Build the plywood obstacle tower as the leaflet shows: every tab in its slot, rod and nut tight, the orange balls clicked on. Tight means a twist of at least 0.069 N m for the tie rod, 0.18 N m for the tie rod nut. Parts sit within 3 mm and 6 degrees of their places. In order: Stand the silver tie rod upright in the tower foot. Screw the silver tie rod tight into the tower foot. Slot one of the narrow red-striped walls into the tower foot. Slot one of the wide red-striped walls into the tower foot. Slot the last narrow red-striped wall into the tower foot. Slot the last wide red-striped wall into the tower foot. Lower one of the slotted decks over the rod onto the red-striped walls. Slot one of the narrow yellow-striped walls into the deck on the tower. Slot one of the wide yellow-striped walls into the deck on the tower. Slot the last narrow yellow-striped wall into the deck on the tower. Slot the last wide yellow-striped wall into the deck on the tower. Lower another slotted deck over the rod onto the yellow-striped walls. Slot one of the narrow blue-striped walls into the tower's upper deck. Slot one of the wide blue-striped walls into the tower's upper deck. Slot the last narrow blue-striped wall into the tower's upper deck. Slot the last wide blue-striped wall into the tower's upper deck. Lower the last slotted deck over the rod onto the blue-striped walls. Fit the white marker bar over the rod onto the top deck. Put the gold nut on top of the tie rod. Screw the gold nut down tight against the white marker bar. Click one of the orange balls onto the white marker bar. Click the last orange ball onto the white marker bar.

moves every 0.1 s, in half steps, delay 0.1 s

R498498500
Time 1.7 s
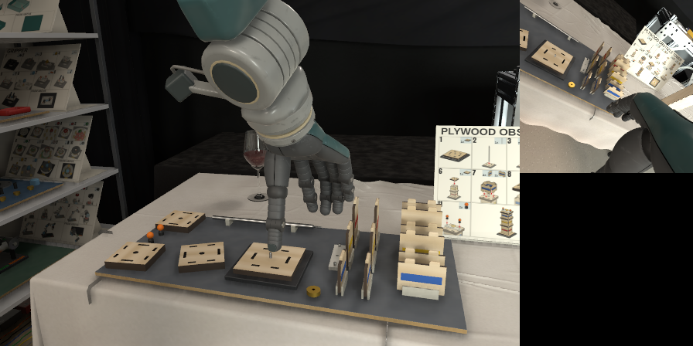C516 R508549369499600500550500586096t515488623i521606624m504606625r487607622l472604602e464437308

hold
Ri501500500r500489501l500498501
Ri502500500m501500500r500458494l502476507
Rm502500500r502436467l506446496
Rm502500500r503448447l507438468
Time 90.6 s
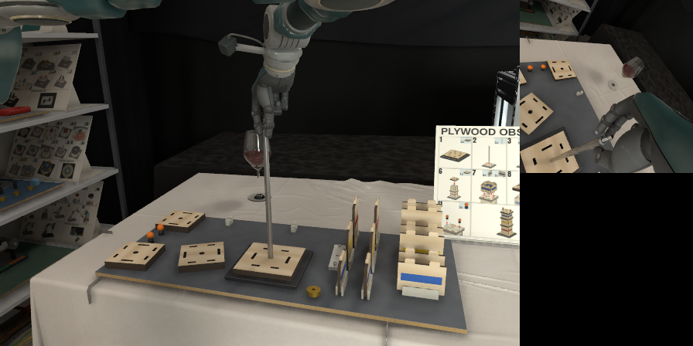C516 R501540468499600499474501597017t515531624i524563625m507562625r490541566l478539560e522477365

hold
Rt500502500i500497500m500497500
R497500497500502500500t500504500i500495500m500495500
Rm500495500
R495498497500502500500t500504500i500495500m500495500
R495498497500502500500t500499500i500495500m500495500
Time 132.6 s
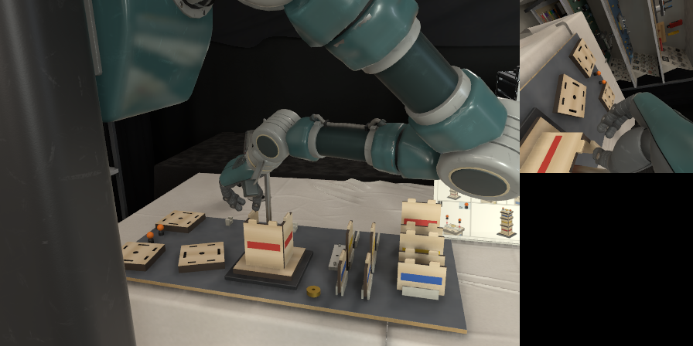C516 R490577457518586547411494545020t515530624i523565626m507564625r490541561l478540555e565531374

R529496430500540498500r500500502l500500502
R549498462500538498500r500500502e503502444
R564500491498538499500r500500502
R580500518498538499500r500500502l501500502
R588500535498538499500
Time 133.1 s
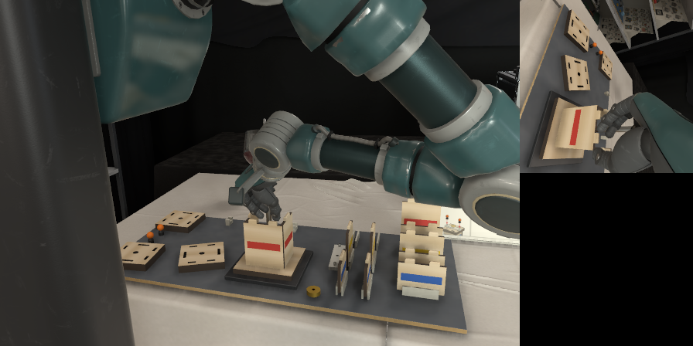C516 R502576445533587537432495573020t515529624i523564626m507564625r490541564l478540558e564534356

R594500544500536498500
R593498546500534498500r500499501
R593496548500534498500
R593498548500536500500
R593498548500536500500
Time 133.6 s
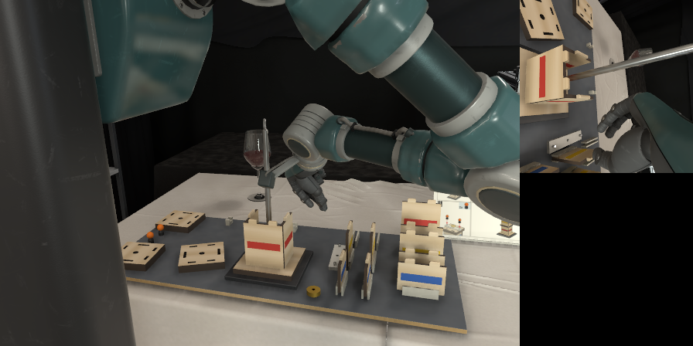C516 R528576457543587523458497591020t515529624i523564626m507564625r490540566l479540559e567532357

R593498548498534499500
R594498550498534499500
R594498550500536498500e500494537
R593496548500536498500e499494539
R595496547500534498500
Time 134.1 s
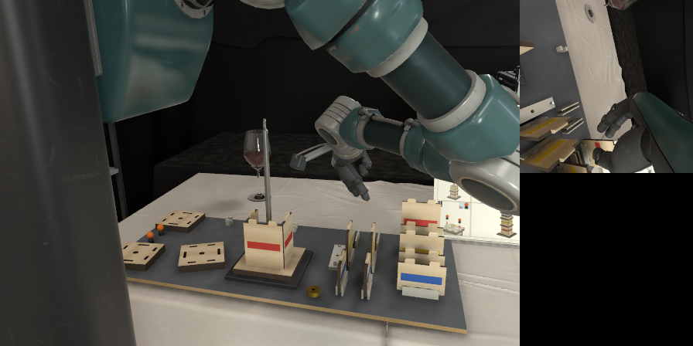C516 R553576469548587507489498599020t515529624i523564626m507564625r490540566l479540559e566531365

R595498547500534498500
R595498547500534498500
R593500548500534498500
R593506548500534498500
R579532541500530498500
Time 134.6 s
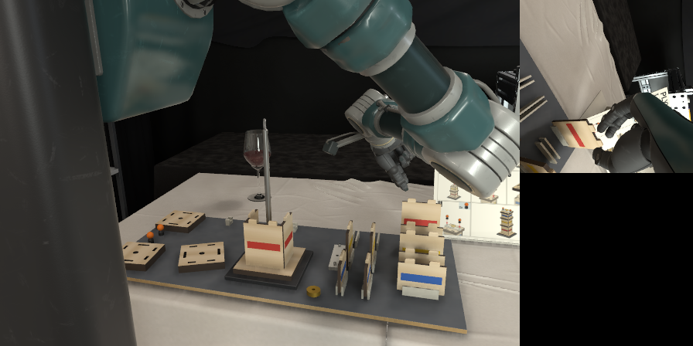C516 R579577481548587490520500598020t515529624i523564626m507564625r490540566l479540559e564531378

R560552529500522498500
R530542514
R509516504502504500500
R498500499
hold
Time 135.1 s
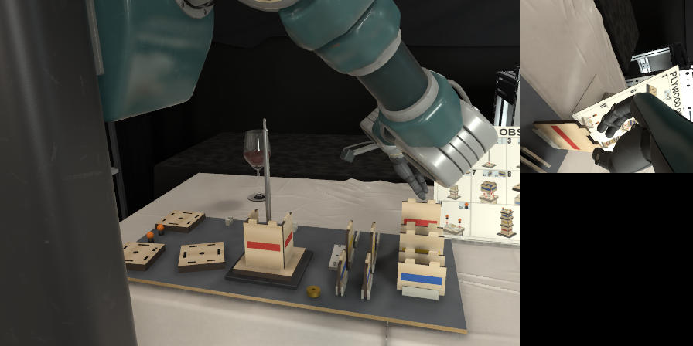C516 R590585486546587483534501594020t515529624i523564626m507564625r490540566l479540559e559531389

R496498499500498498500
hold
R498508500t500505500i500494500m499495500
R499524502498500500500
R497538503t500505500i500493500m500495500
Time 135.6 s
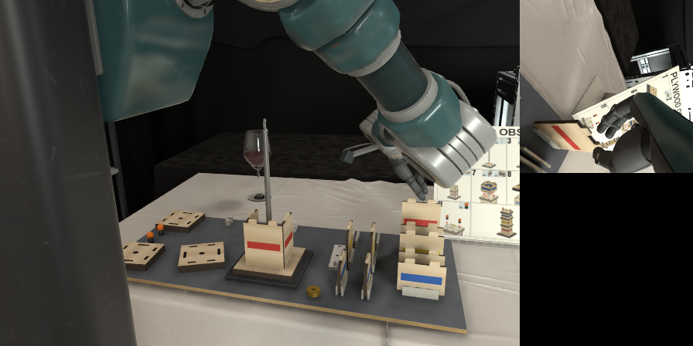C516 R590586486547587483533501594016t515531625i523562626m506562625r490540566l479540559e558531389

R497540503496500501500t500505500i500493500m500495500
R498532500t500505500i500493500m500495500
Rt500505500i500493499m500495500
Rt500500499i500497499m500495500
Rt500503499i499496499m500499500
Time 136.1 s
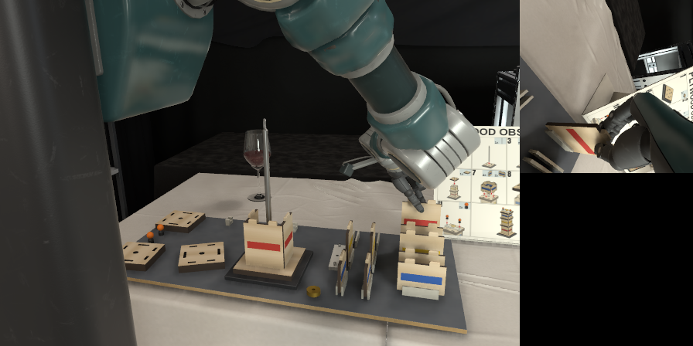C516 R590594487546587481533503594003t515536625i524554626m506555626r490540566l479540559e555532392

Rt501509497i499495498m500498498r500500499l500500499
Rt501514496i498493498m500498498r500500497l500500497
R498488499t501515495i498492497m500496497
R498468499t501513496r500500497
R498452499r500500497l501501498
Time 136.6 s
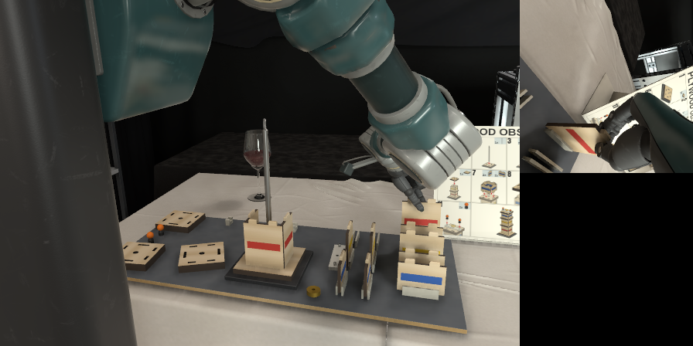C516 R590593487546587481533503594001t515537624i524553626m507554625r490540563l479540557e555532392

R498446499l501501498
R496458499r500500497l501501498e517484502
R498476500m499495498r500500497l500500498e509488504
hold
Rr500501497l500500498
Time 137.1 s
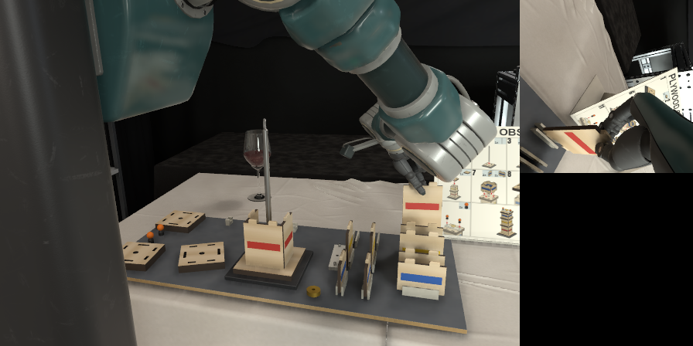C516 R590583487546587481533503594001t514537624i524553626m507555625r490540559l479541554e559529391

hold
hold
R457484502500502500500t503513496r500501499l500501499
R415468508502502500500
R392458511504502499500
R395460508r499502499
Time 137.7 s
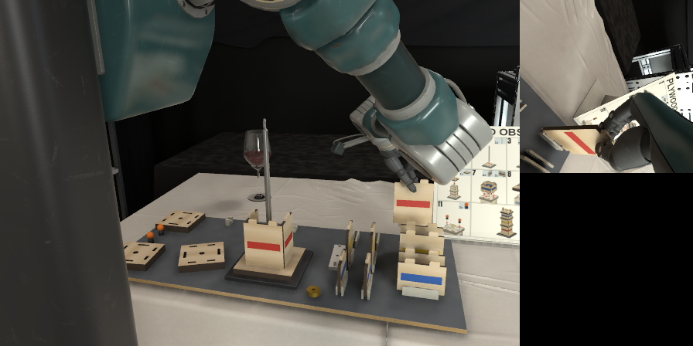C516 R582580488546587481534502594001t515537624i524553626m506555625r490541557l478541551e557531391

R397460508502502500500
R399460509502504500500
R399460509501504498500e467504534
R398460510501502498500e466502537
R398460510502502500500e460502538
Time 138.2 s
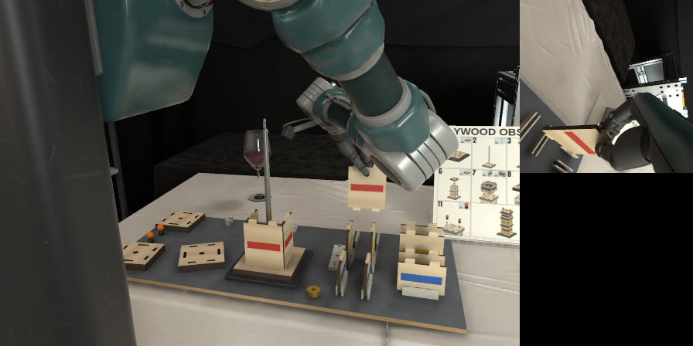C516 R556570491546587482536499593001t515537624i524553626m506555625r490543556l478542551e549534397

R398462510502502500500e454502540
R399460509501502498500
R397462508502502500500
R397462506502502500500
R399462499502502500500
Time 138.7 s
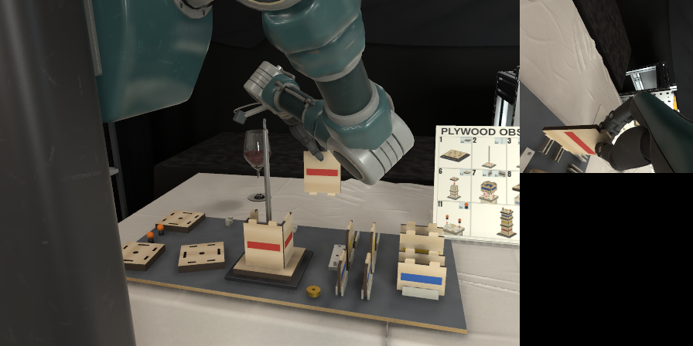C516 R530560493547587484538497593001t515537624i524553626m506555625r490543556l478542551e537534407

R403466480503502497500
R412478459503502497500
R434516446502502500500
R460552444e492530467
R483584461500502500500e499530461
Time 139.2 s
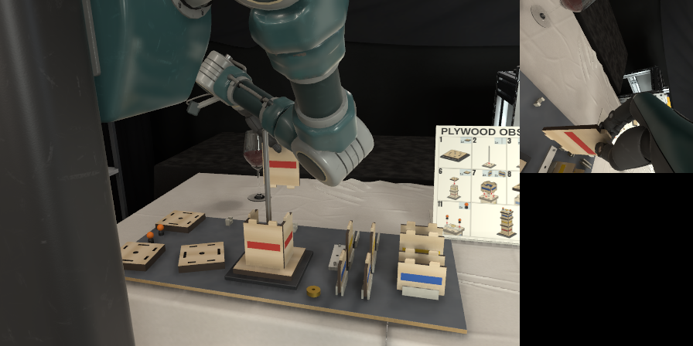C516 R507555487547587485539494592001t515537624i524553626m506555625r490543556l478542551e525537410

R494600483e496528466
R497608497e489524472
R497602497
R492574483
R487546472
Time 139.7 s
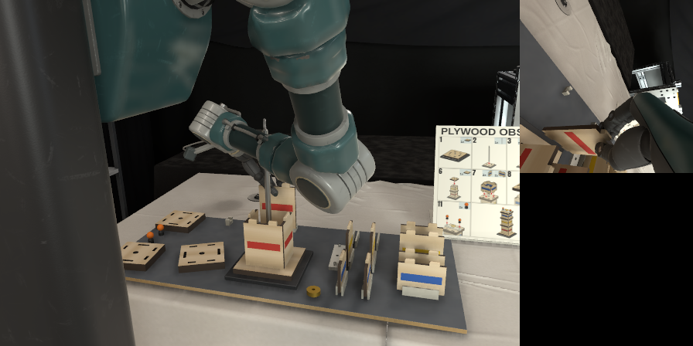C516 R505582482547587484540494591001t515537624i524553626m506555625r490543556l478542551e523545400

R491518478
hold
R498500499
hold
hold
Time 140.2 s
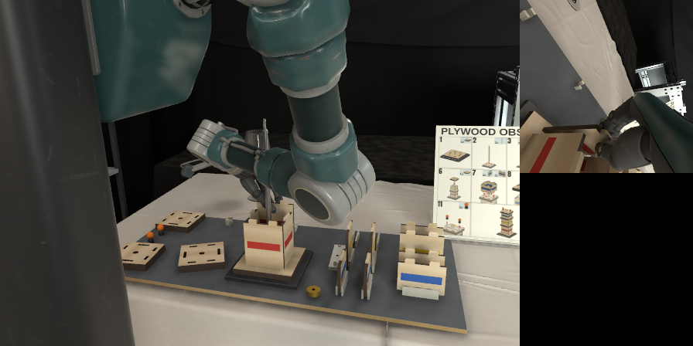C516 R503586478547587485540494591001t515537624i524553626m506555625r490543556l478542551e523546398

hold
R497502495
R496504493500498500500
R496506493
R497506497
R498508499
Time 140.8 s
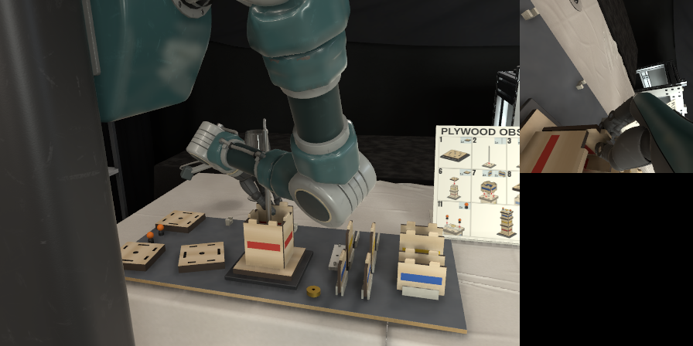C516 R503587477547587485539494592001t515537624i524553626m506555625r490543556l478542551e523547397

R498508500
R498510499
R498512499
hold
hold
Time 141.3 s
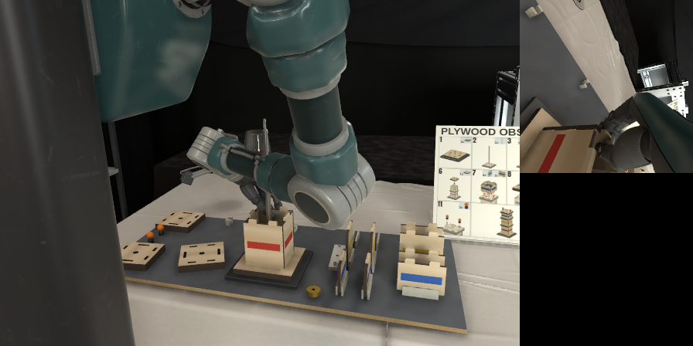C516 R503589477547587485539494592001t515537624i524553626m506555625r490543556l478542551e523547396

R498502499
hold
Rt503509497i499494498m500496498
R498500499t501503499i500498499m500499499
R498498499t500499500i500501500m500501500
R496496499t500499500i499502500m500502500
R496488501t500498500i500502500m500502500
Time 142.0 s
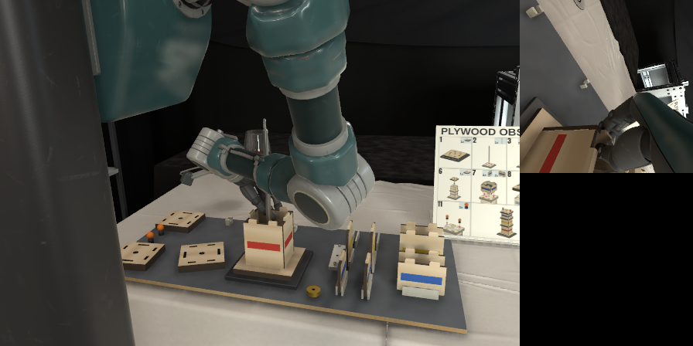C516 R503589477547587485539494592004t514536625i524554626m506556625r490543556l478542551e523547396

R490464502t500498500i500502500m500502500
R484440504t500495500i500507500m500505500r500499501l500499501
R476428504500496502500t501494500i499510500m500507500r500499502l500498504e502486524
R472434503501494506500i500508499r500498506l500499503
R461468501502488516500r500499504l501499505
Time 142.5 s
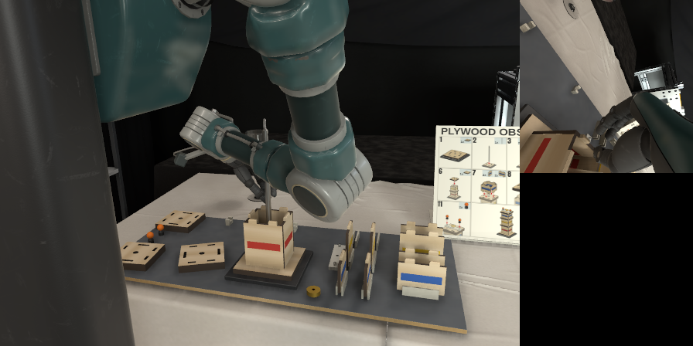C516 R499577478546588487538494592017t515530625i523562626m506562625r490542557l478540553e522546399

R447504500504484526500r500499507l501499504
R440524498505480530500l501499504
R438528498505480532500r500499503
R440532500505478532500r500500502l500500502
R440532500505478532500
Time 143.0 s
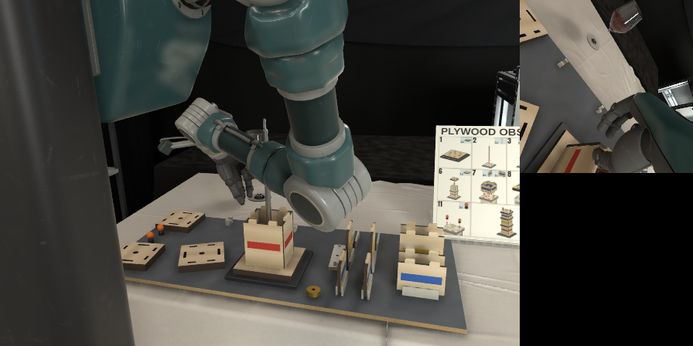C516 R485580479526597496524498597021t515529625i524565625m506564625r490540565l479539559e521548396

R440532500505480530500r500500501
R440534500505480532500e504508481
R443534501505480532500
R447538500505478532500
R454542498507478531500
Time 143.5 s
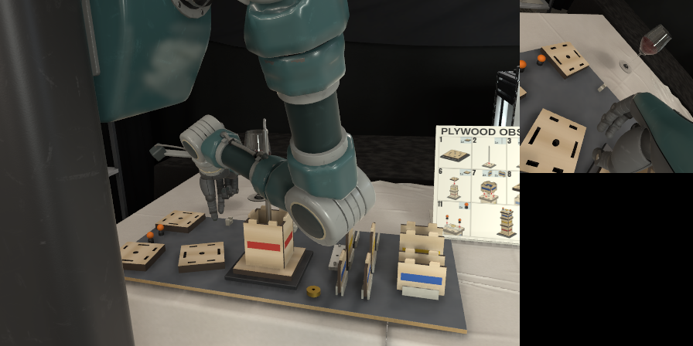C516 R469589480499600502506498600021t515529625i524565625m506564625r490540566l478539560e521551390

R467552500507480529500
R483572498504484524500
R496586499502490518500
R501562498502494510500
R500526498
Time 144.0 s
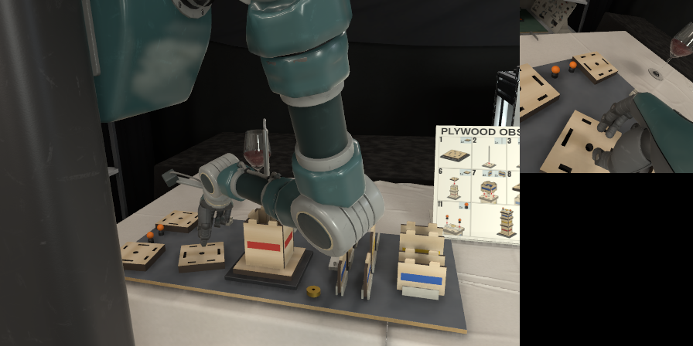C516 R462605480477597504493494600021t515529625i524565625m506564625r490540566l478539560e523552385

hold
hold
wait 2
Rt500498500i500503500m500501500
Rt499484502i501520500m500512501r500499505l501500501
Rt500460498i500542495m500534499r499509529l501499514
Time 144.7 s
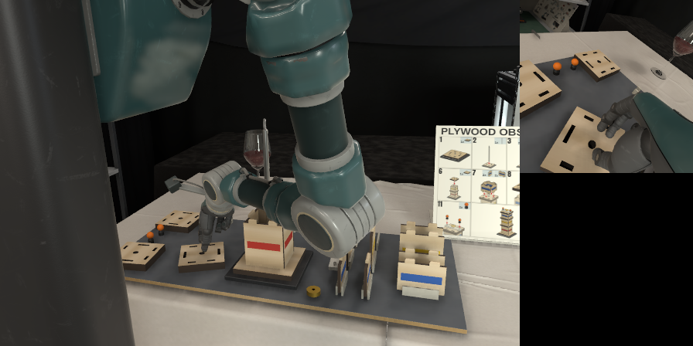C516 R462607480477597505492493599023t515528625i524566625m506565625r490540566l478539560e523552385

Rt500445487i499555485m498553490r496545547l497521540
Rt500452481i497541485m498548485r498583534l491560540
Rt499471483i497523488m498534484r499582508l490584510
Rt500489491i498511493l493563489
Rt500496496l499529482
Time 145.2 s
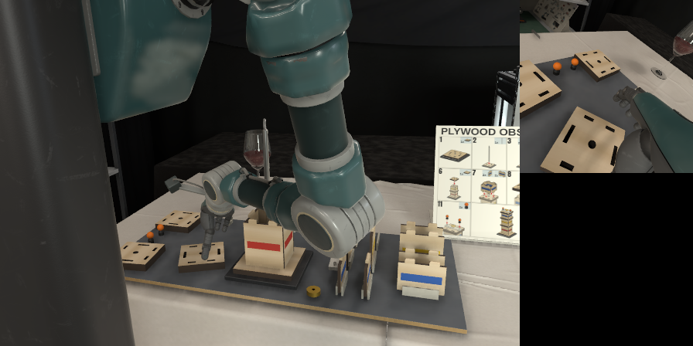C516 R462607480477597505492493599096t514466609i522625610m505626611r487622609l470608600e523552385

Rt501498498l501507492
R498504499t500504504i500493505m500494505r500494505l503495504
R498512499t500511509i500487510m500488510r500488510l502490509
R498516499t500511509i500487510m500488510l501494505
R498518499t500510507i500489508m500489508r500489508l500497502
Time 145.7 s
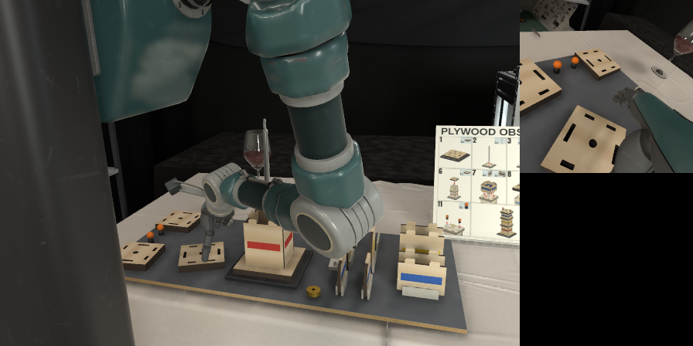C516 R462608480477597505492493599096t515471613i521621615m504622616r488622611l472612597e523553385

R498520499t500506504i500494504r500496503
R498518499t500505502r500496503
R500518498t500502501
R500518498t500502500i500494502m500496501
R498514500t500495497i500499500m499500500
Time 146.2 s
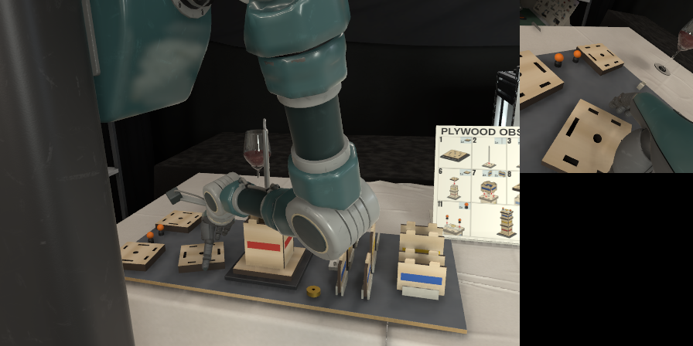C516 R462613479477597504492493599096t515480619i521613620m504614621r488615617l473608600e521553385

Rt500501501
R498500500t500509503i500497501m500498500
R498500499t500520506i499491503m500495501
Rt501521505i499489503m500493501
Rt500495499i500506498m500503500
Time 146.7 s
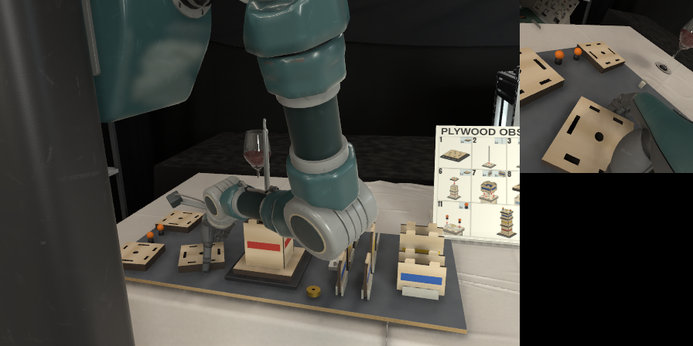C516 R462615480477597505492493599096t515489622i521606622m504609622r488614617l473608600e521553385

Rt502501501i500490503m500493503r500491504
Rt503508502i500483503m500485502r499484504
Rt502511503r499484504
Rt502516503m500484500r500485502
Rt501521504m500484500r500484502
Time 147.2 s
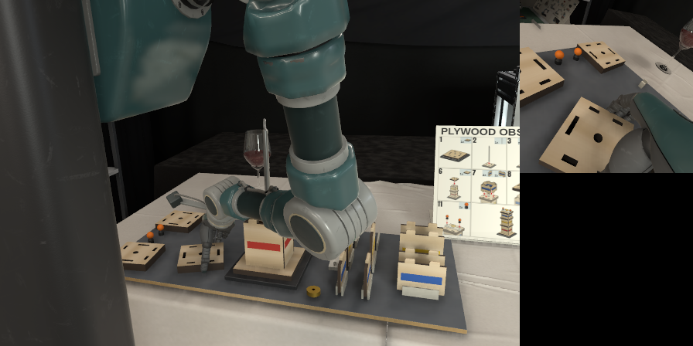C516 R462615480477597505492493599096t519486622i521601624m504600624r487600621l473608600e521553385

Rt500524504m500484500r500484501
Rt498525504r500484501
Rt496525504r501484501
Rt495525504i501491502
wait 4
R498502500
hold
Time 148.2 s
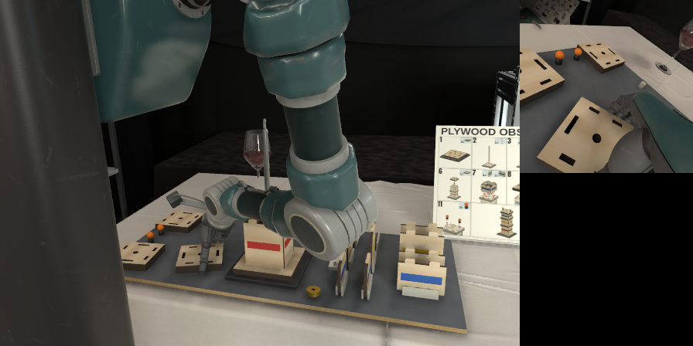C516 R462614480477597505492493599096t521485622i521600624m503599625r487598622l473608599e521553385

hold
R498490500e509498504
R498476500e513496503
R498454500
R497444497
R498460499
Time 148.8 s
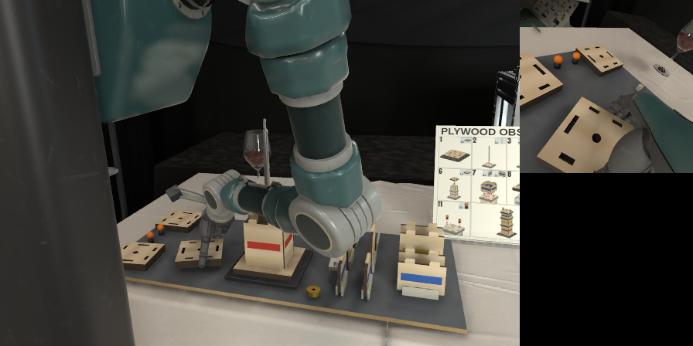C516 R462610480477597504492493599096t522485622i521601624m503599625r487598622l472609599e523552385

R498484499
hold
hold
R498456500
R498414500
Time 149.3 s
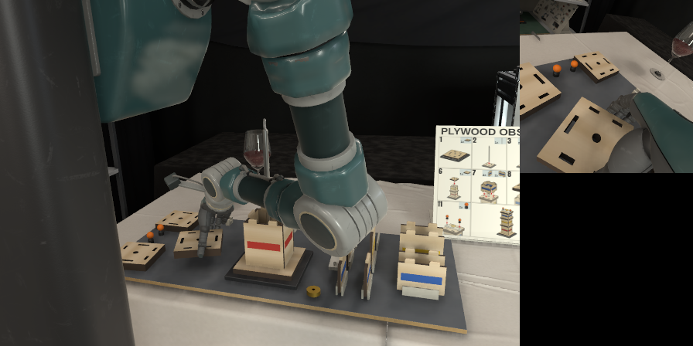C516 R462602480477597504492494599096t522485622i521601624m503599625r487598622l472609599e525552385

R498390500
R498394499
R498394499e517482529
R498394499e516478535
R498394499
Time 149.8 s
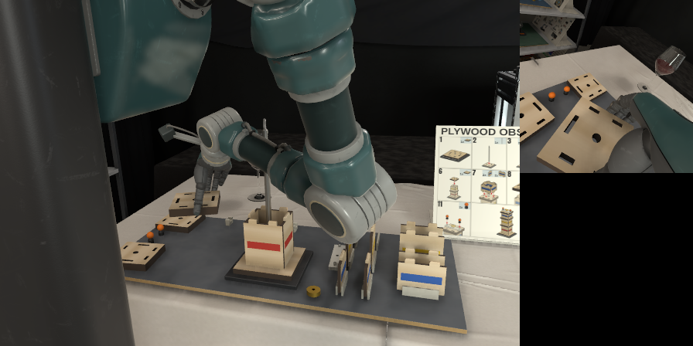C516 R463577480477597505492493599096t522485622i521601624m503599625r487598622l472609599e528549389

R496392501
R496392501
R496394499
R500396498
R503396497e513454556
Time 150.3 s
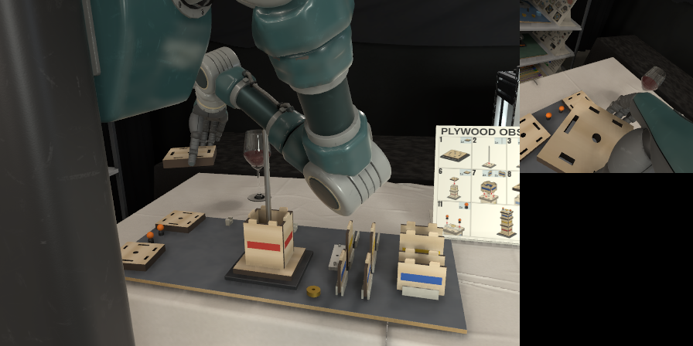C516 R463550480477597505492493599096t522485622i521601624m503599625r487598622l472609599e529544399

R519400492500506500500e548434556
R542412486500512500500e565434542
R569436478500518500500e561458508
R585458470498522500500
R593472468498524500500
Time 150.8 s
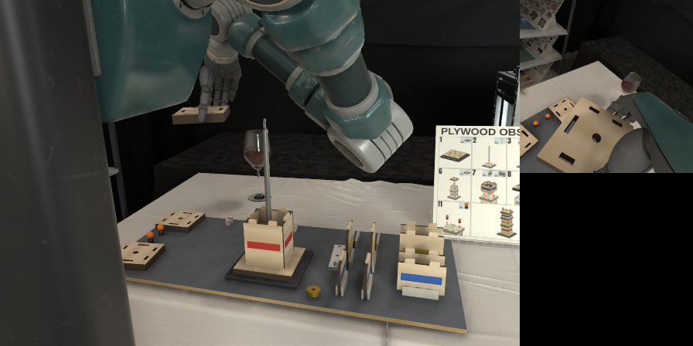C516 R476528476477597508504493600096t522485622i520601624m503599625r487598622l472610599e542530408

R595480467500524500500
R596482469500526500500
R592486470498526500500
R574506474498520499500
R551526482500514498500
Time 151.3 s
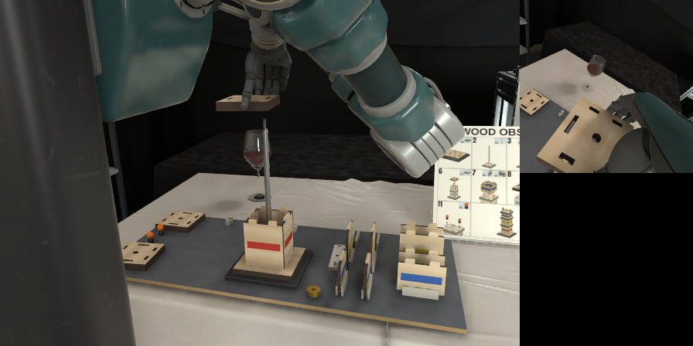C516 R499524469478597512524494597096t522485622i520601624m503599625r486598622l472610598e553530398

R526524490
hold
hold
hold
hold
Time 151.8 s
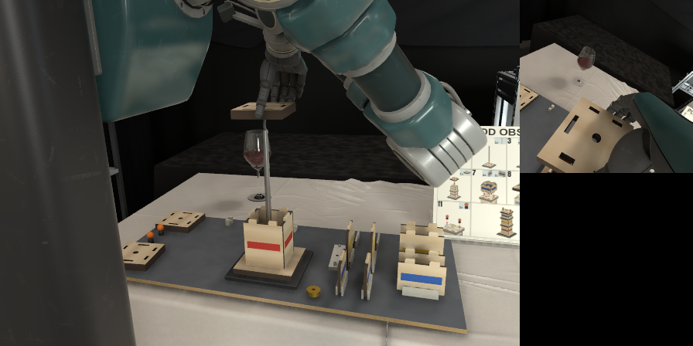C516 R504528467480597513528494596096t522485622i520601624m503599625r486598622l472610598e556531391

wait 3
R495506497
R495516497
R495528497
R498532499
R498536499
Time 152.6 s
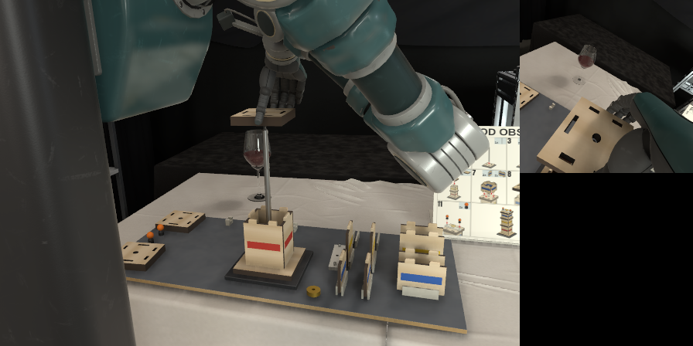C516 R504532467480597512528494596096t522485622i520601624m503599625r486598622l472610598e556533389

R498538499
R498550499
R498564499e504514464
R498572499
R498572499
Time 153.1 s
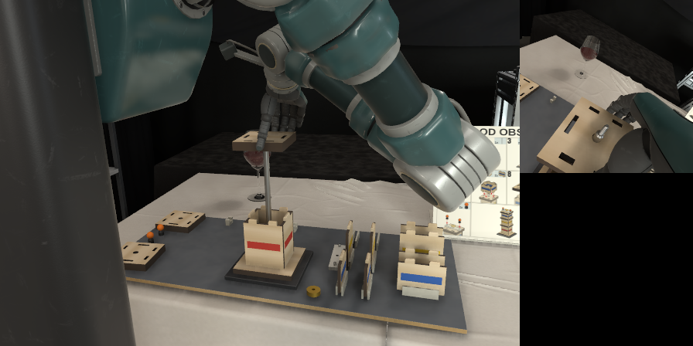C516 R504545467480597512528494596096t522485622i520601624m503599625r486598622l472610598e556536382

R498572499
R498570499
R496570499
R498572499
R498572499
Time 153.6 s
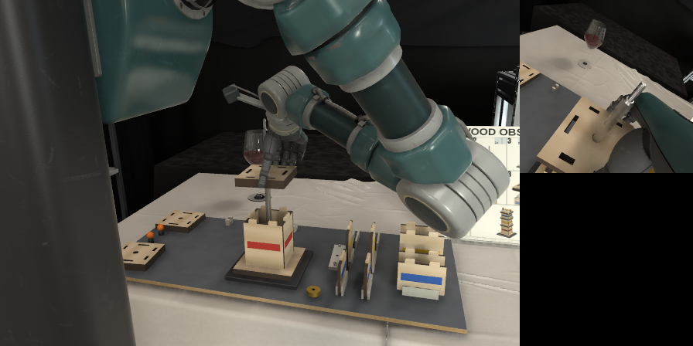C516 R504564467480597512528494596096t522485622i520601624m503599625r486598622l472610598e554541373

R498570499
R498560499e494506483
R498546499
R498524499
hold
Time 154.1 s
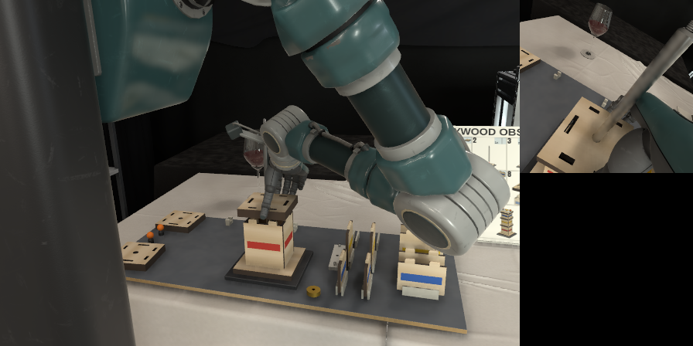C516 R504580467480597512528494596096t522485622i520601624m503599625r486598622l472610598e552544367

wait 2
R500500498
hold
R500502498
R498504499
R498506499
